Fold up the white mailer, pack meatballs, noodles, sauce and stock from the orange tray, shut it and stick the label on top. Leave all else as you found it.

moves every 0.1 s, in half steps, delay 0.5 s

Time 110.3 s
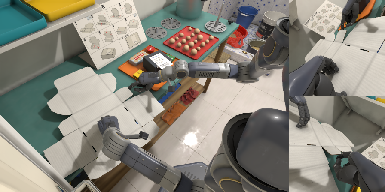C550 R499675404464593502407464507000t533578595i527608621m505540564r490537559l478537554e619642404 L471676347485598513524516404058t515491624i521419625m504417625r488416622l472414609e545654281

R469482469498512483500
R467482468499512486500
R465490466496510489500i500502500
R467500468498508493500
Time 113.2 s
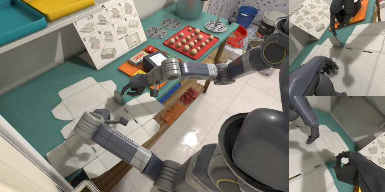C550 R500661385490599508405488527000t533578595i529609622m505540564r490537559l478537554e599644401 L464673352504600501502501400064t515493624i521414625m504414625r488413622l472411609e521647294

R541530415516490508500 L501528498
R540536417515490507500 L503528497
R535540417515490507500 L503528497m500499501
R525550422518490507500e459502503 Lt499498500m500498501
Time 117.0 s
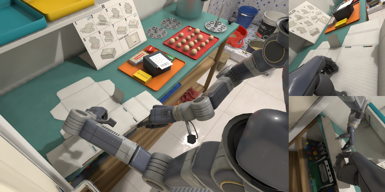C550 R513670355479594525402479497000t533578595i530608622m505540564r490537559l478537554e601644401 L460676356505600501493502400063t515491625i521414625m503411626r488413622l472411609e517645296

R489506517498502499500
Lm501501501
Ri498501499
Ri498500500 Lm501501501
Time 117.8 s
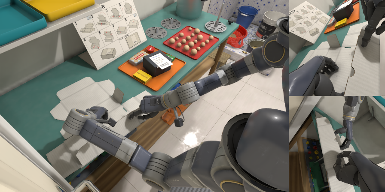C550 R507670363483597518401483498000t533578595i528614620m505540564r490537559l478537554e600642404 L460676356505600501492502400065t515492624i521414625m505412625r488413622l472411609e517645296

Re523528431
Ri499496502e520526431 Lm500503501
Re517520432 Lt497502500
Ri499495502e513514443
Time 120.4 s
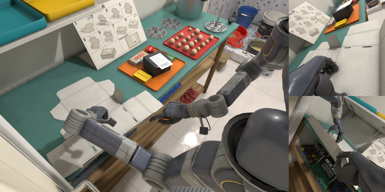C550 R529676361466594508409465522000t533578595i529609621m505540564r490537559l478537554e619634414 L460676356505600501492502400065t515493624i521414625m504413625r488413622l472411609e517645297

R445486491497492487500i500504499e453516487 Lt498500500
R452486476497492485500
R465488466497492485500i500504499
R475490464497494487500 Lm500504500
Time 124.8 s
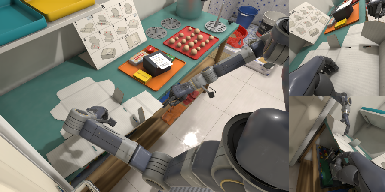C550 R540692396465593488412463470000t533578595i529609622m505540564r490537559l478537554e641611424 L460676356505600502492502400065t515493624i521414625m504413625r488413622l472411609e517645296

R470446480500504500500
R462448474500506500500 Lm500504501
R457452467500508500500i500502500
R452460463501508498500 Lt500498500m501504501
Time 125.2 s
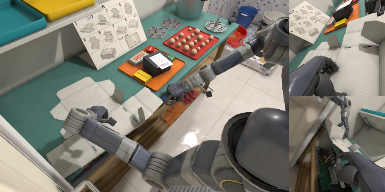C550 R536684393465593488412464471000t533578595i529609622m505540564r490537559l478537554e638604428 L460676356505600501491501400065t515493625i521414625m504413625r488413622l472411609e517645297

R449472458501508498500e439510514
R446482456500510500500i501502499e438528506
R449490455500510503500e444542495
R456498462500510503500 Lt499498500
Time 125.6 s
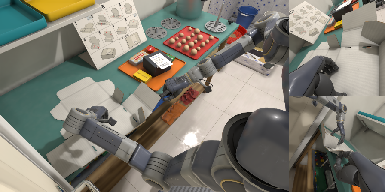C550 R529672388465593489411463474000t533578595i529610621m505540564r490537559l478537554e631600433 L460676356505600501491501400065t515493625i521414625m504413625r488413622l472411609e517645297

R465506466500512500500i501502499
R470512470500512500500
R473516473502510501500 Lm499504500
R475518477502510501500i499497501
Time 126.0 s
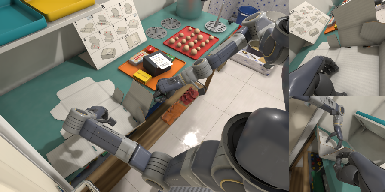C550 R519666379465593492409464480000t533578595i528610622m505540564r490537559l478537554e618605434 L460676356505600501492502400065t515493625i521414625m505413625r488413622l472411609e517645296

R483514486501508498500
Ri498495502
hold
Ri498494502
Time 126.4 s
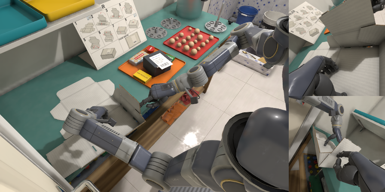C550 R512666372462592494408462488000t533578595i530615619m505540564r490537559l478537554e612616429 L460676356505600502492502400065t515493624i521414625m504413625r488413622l472411609e517645296

Ri498493502
Re498504499
R497510503i497490504e514524483
Ri497489505e528542466 Lm501505501
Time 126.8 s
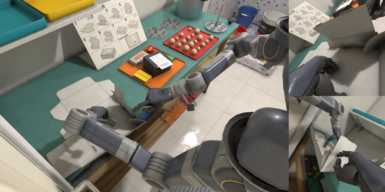C550 R509667369461592496409460492000t533578595i530615619m505540564r490537559l478537554e610620427 L460676356505600501491502400065t515493624i521414625m504413625r488413622l472411609e517645297

Ri497488505e531548459
Ri497489504e530548454
Ri497490504e526546449
Ri497489504e523544447
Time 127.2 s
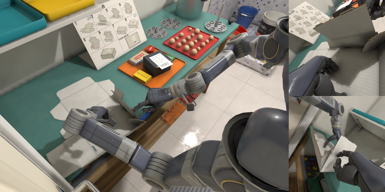C550 R509667369461592496409460491000t533578595i530615618m505540564r490537559l478537554e612623425 L460676356505600501491502400065t515493624i521414625m504413625r488413622l472411609e517645297

Ri497489504e521542443
Ri497487504e517538442
Ri497487505
Ri497487505e500508487
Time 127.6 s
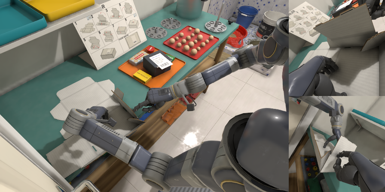C550 R509667369460592495409460492000t533578595i529613620m505540564r490537559l478537554e620634414 L460676356505600502492502400065t515493624i521414625m504413625r488413622l472411609e517645296

Ri498486504
Ri498486504
Lt500498501
Ri498486504 Lm500506500
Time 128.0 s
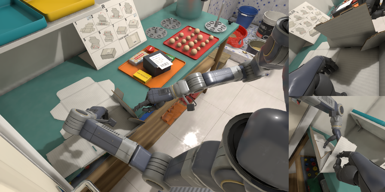C550 R509667369460591495409459492000t533578595i529612620m505540564r490537559l478537554e624641404 L460676356505600502492502400064t515493624i521414625m504413625r488413622l472411609e517645296

R510512510504500493500
R533506520504496493500i498485504
R554500526502494491500 Lt500499500
R566490526502498488500i500484504
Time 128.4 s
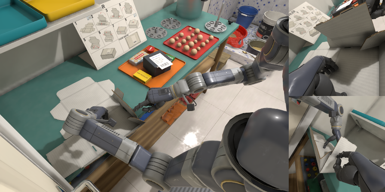C550 R509667369459591495409459491000t533578595i529612621m505540564r490537559l478537554e625641403 L460676356505600502492502400064t515493624i521414625m504413625r488413622l472411609e517645296

R566476526502504488500i502497501
R565464528502504488500i502508498 Lm499503500
R560454534503502490500i502511497
R551448539502500488500i501508498
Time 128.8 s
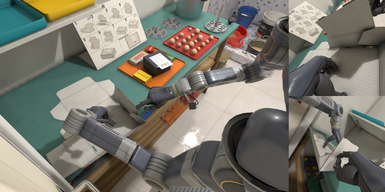C550 R513666372460592495409460490000t533578595i525611621m505540564r490537559l478537554e631635409 L460676356505600501492501400064t515493625i521414625m504414625r488413622l472411609e517645297

R524448540500498490500 Lm500502501
R481452539502492488500
R444454537502486488500 L503528490501500496500
R420456538502484488500
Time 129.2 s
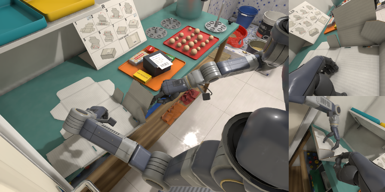C550 R530658380468595497406468491000t533578595i528605623m505540564r490537559l478537554e643622415 L460676356505600501491501400064t515493624i521414625m504415625r488413622l472411609e517645297

R410460534502484491500 Lm500501501
R405466528504484493500 Lm500501501
R402478518508484494500
R401498504512484495500e387474505
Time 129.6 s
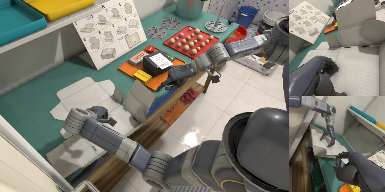C550 R531648388475597497404475487000t533578595i529609622m505540564r490537559l478537554e635601431 L460676356505600501491502400064t515493624i521414625m504415625r488413622l472411609e517645296

R400512496517486496500e387486495 Lm500500501
R397518493520486498500e391498485
R397522493520484498500e391500475
R397522493518484497500
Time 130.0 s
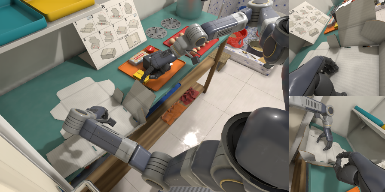C550 R511640395482598497405482474000t533578595i529609622m505540564r490537559l478537554e610585439 L460676356505600501491502400063t515493624i521414625m504415625r488413622l472411609e517645296

R419518495515488497500 Lm500500501
R461512497 Lm500499501
hold
R502502501 Lt499500500
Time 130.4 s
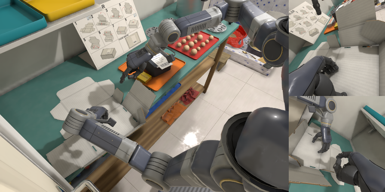C550 R488643395485599508409489461000t533578595i529609622m505540564r490537559l478537554e585583435 L460676356505600501491502400063t515492624i521414625m504414625r488413622l472411609e517645296

R500502500502500501500
hold
Lt499501501
hold
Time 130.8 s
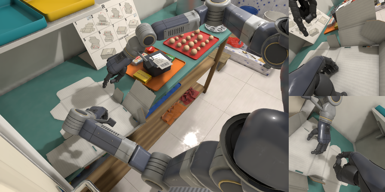C550 R474645394486598515412495453000t533578595i529609622m505540564r490537559l478537554e574584431 L460676356506600501491502400063t516492624i521414625m504414625r488413622l472411609e517645296

Lm500499501
R500502500
Lt499502500
Lm500498501
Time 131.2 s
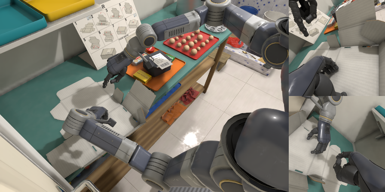C550 R474645394485598516412494453000t533578595i529609622m505540564r490537559l478537554e574584431 L460676356506600501491502400063t515492624i521414625m504414625r488413622l472411609e517646296

hold
Lt499502500
hold
Rt500495506i499500500m500499503 Lt499503500
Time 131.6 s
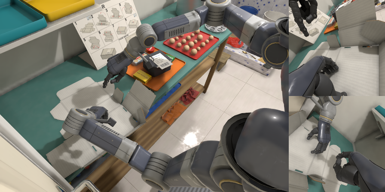C550 R475646395485598516412494453000t533578595i529609622m505540564r490537559l478537554e574584431 L460676356506600501492502400063t515492625i521414625m504414625r488413622l472411609e517645296

Rt498476521i498499501m500499520r500501501
Rt491440531i496497502m500523551r500500502l501500501 Lm500497501
Rt488427523i496495503m500554555r500501505l501501503
Rt487441508i497497502m501564536
Rt490465497m501544510l500502504
Rt494483496m501520500l500501503 Lm499497501
Rr500501501 Lt499504500
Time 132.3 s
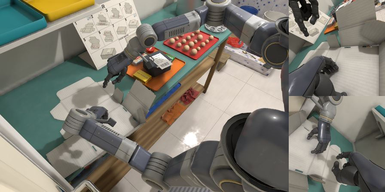C550 R475646395485598516412494453007t530552617i526609623m505540590r490538559l478537554e574584431 L460676356506600501492502400063t515492624i521414625m504414625r488413622l472411609e517645296

R498504499t499504500i500497500m500498499r500502502 Lt499507500i500497500m499493501r500497500l500498499
R496522502t499512501i500489500m500488499 L508510491t499508500m500492501l500497499
R492546506t500513501i500490500m500489500 L513490490500500497500t499500500i500504500m500500501r500504500l500502500
R491554508t500512500i500493499m500488500r500500501e489530491 L532480490502494510500t501487500i500508501m501505500l500504500
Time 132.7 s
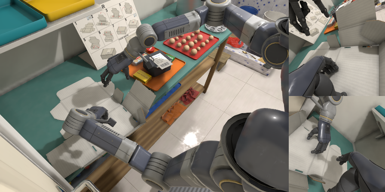C550 R475646395485598516412494453096t516491624i523604625m506604626r490539564l478539559e574584431 L460676356506600501492502400063t515492624i521414625m504414625r488413622l472411609e517645296

R495550506t500511500i501491499m500488500e494524492 L549478488501488524500t502473498i500513500m501510499
R503530503t500510500i500489500m500488500 L551488488502488523500t503466494i499516499m501510498
Rt500505500i500495500m500495500 L539500491503492515500t500506500i500497500m500501500
R501502498t500503500i500495500m500496500 L518514494
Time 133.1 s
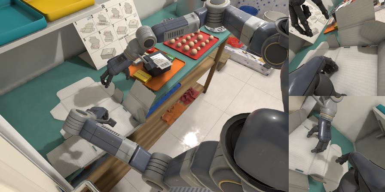C550 R473651395486598515412495453080t515500625i523593626m506596625r490540566l478539560e574588430 L461676355507600501491501400071t514497625i521412625m503410626r488412622l473410609e518646296

Rt500506500m500497500r500500499l500500499 L504522498499500502500
Rt500501500i500498500m500498500r499500500l501500500 L499528502m500498500
Rt500507499i500496500m500496499r500500499l500500499 L500528500500500500500m500499500
Rt500498500i500499500m500499500r500500501l500500501 L504526495
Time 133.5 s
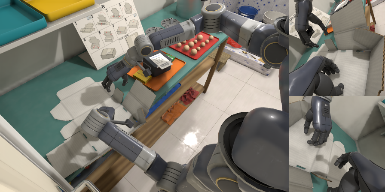C550 R473658397486598516412494453057t515511625i523583625m506583625r490540566l479539560e573591429 L470673353491600502499502400031t516469622i520426625m504421625r488416622l473415609e531652289

Ri500501500m500501500 L502526494
Ri500502500
Rl501500500
hold
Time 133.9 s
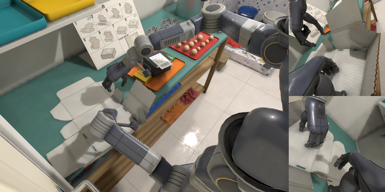C550 R473658396485598516412494453049t515515624i524580625m506580625r490540566l479539559e573591429 L470676354490599502500502400057t515490624i521417626m504417625r488416622l473415609e533652289

hold
hold
R498498499
hold
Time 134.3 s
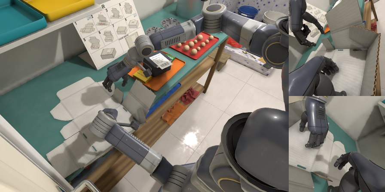C550 R473658396485598516412494453052t515513625i524580625m506581625r490540567l479539560e573591429 L470676354489599502500502400057t515490624i521417625m504417625r488416622l473415609e533652289

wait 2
R499508502t500503500i500499500m500499500r500500499 Lt501499501i501499500
R497516503t500509499i500496500m500496500r500500498l500500498
R496520502t500505500i500495500m500495500r500500499l500500499
R497520500t500502500i500498500m500499500
R497520500t500508499i500495499m500496499r500500499l500500499
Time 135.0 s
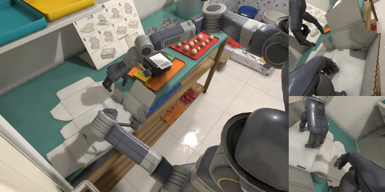C550 R473658396485598516412494453052t515513625i524580625m506581625r490540567l479539560e573591429 L470676354489599502500502400057t515490624i521417625m504417625r488416622l473415609e533652289

R497520500t500504500i500495500m500496500r500500501l500500501
R497520500
R496520502t500502501i500496501m500496501
R496520502i500496500m500496500
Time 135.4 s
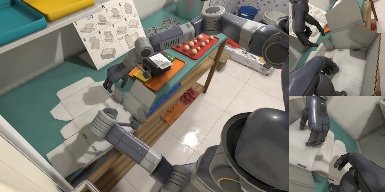C550 R472662397485598516412494453043t515519624i524576625m506577625r490540565l479539559e572594428 L470676354489599501500501400057t515489624i521417625m504417625r488416622l473415609e532652289

R497518500t500500499i500499500m500498500
R499510502t500507498i500496499m500497499r500500499l500500499 Lt500499501
Rt500501500i500499500m500498500r499500500l501500500
Rr499500500l501500500
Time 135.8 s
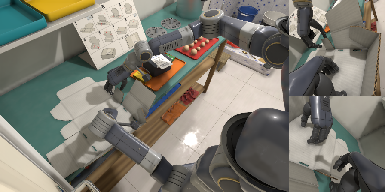C550 R472666398486598516412494453033t515524624i524571626m506572625r490540566l479539560e572597427 L470676354489599501500501400057t515489624i521417625m504417625r488416622l473415609e532652289

Rt500500501i500497500m500497501r500500501
Rt500504500i500495500m500496500
Rt500505500i500495500m500495500
Rt500505500i500495500m500495500
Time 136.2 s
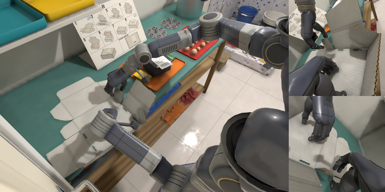C550 R472669398485598516412494453024t515528624i524567625m506568625r490540566l479539559e572598427 L470676354489599501500501400057t515489625i521417625m504417625r488416622l473415609e532652289

Rt500504500i500495500m500495500 Lt500500499
Rt500504500i500495500m500495500
Rt500504500i500495500m500495500
Rt500504500i500495500m500495500 L502526494
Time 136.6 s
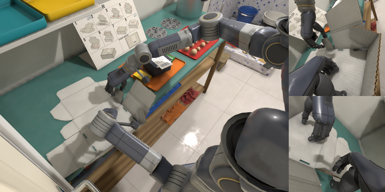C550 R472669398485598516412494453019t515530624i524563625m506564625r490540566l479539560e572598427 L470676354489599501500501400057t515489625i521417625m504417625r488416622l473415609e532652289

Rt499505500i500494500m500495500 Lt500499501
Rt499503500i500495500m500495500 Li500500501
Rt501507497i499497498m500496497r500500499l500500499
Rt502516493i498494496m499493495r500500497l500500498
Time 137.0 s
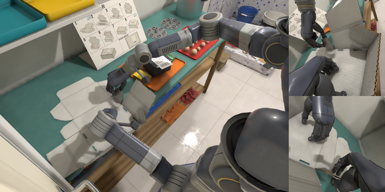C550 R472669398485598516412494453007t516535624i524557626m506558625r490540566l479539560e572598427 L470676354489599501500502400058t515490624i521417625m504417625r488416622l473415609e533652289

Rt503523490i497491495m499489493l500500497
Rt503520492r500500497 Li500499500
R500500500r500500497l501501497
Rr500500497
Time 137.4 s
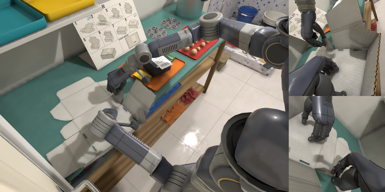C550 R472669398485598516412494453002t515537625i524552626m506555626r490540566l479539559e572598427 L470676354489599502500502400057t515490624i521418626m504417625r488416622l473415609e533652289

Rr500500497l501501498
R500500497t503521490i498489495m499487493r500500497l500500498
R502492488502502501500t503523490m499486493l500500498e493482502
R506484477505502504500t504523489r500501498l500500498e498474506 Lt500498501
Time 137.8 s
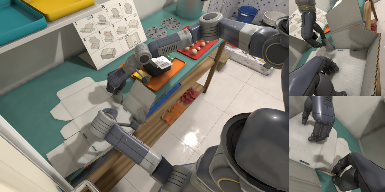C550 R471669398485598516412494453000t515540623i523553625m506556625r490540562l479539556e572599427 L470676354490599502500502400057t515490624i521417626m504417625r488416622l473415609e533652289

R507480469505500504500i497489495r500501498l500501498
R508480468505500504500 Li500498500
R511484465505500504500m497486492r500501499l500501499
R513488462505500504500
R516492461505500504500 Li500497500
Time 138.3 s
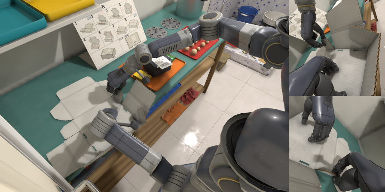C550 R472667396483597518412493454000t515540623i524552624m508555625r490540558l479540553e572596427 L470676354490599501500501400058t515490624i521418626m504417625r488416622l473415609e533652289

R517494460505500504500t506523489r499501499
R520500460505500504500 Lt500497500
R522504461505498504500 Li500497500
R522510464505498504500t509523490m497487494r500501500e505522497 Lt501497500i500497500
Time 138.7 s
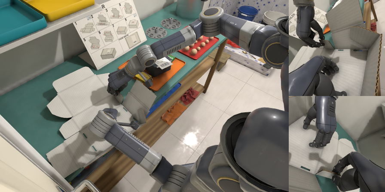C550 R474664392480596521412492454000t514540623i523551624m508555624r490541557l478541551e572594428 L471676354490599501500501400058t515490625i521418625m504417625r488416622l473415609e532652289

R521516465505500504500e508526496
R521520468503500503500 Lt501497500
R520524472504500501500t511523489
R516526477504500501500
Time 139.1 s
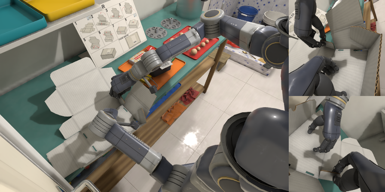C550 R477663386477594526412491453000t512541623i523551624m508554624r490542556l478541551e574598428 L471676354490599501500501400058t515490625i521418625m504417625r488416622l473415609e532652289

R514528480502500501500
R512528482502500501500
R510526485502500501500
R497508503498500496500
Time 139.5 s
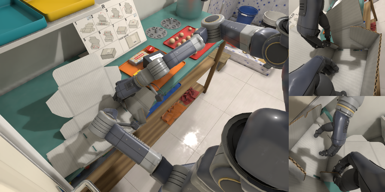C550 R481664380473591530412489453000t512541623i523551624m506554624r490543556l478541551e576604427 L471676353490599501500501400057t515489624i521417625m504417625r488416622l473415609e532652289

R483488520494500492500
R475480531491500492500 Li499499501
R472482531491500492500e485450511
R472486531491500492500e479448506
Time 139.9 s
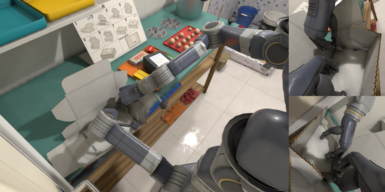C550 R484668376470590533413488452000t513541623i523552625m506554624r490543556l478541551e577610425 L471676353489599501500501400057t515489624i521417625m504417625r488416622l473415609e532652289

R474490528492500494500t507517493i498491496m499489494e485462503
R482492519t502506498i499497499m500496498e492478501
R491492508t499499500i500501500m500500499e497492500
R496492502t499498500i500502500m500502500 Lt501497501i500498500
